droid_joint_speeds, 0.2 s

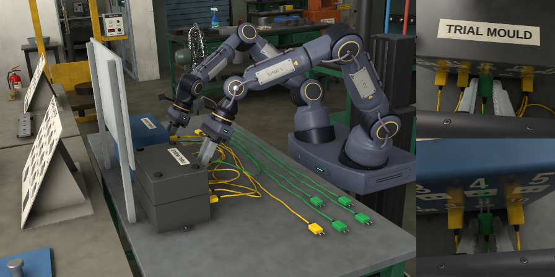R joints 8 40 15 82 -49 37 30, 653 -221 908, 49 1 -87, 1 -100 0, 21. L joints -12 37 -1 77 -34 43 25, 654 164 974, 50 0 -87, -1 -100 -1, 21. Torso joints 453. Camera 1033 1238 1456, -33 -88 -35, -93 37 -6

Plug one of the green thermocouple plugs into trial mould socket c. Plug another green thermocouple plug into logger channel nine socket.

[0.00, 0.06, 0.01, -0.10, 0.02, 0.04, -0.05, 1.00, 0.01, 0.04, 0.01, -0.08, 0.02, 0.03, -0.03, 1.00, 0.000]
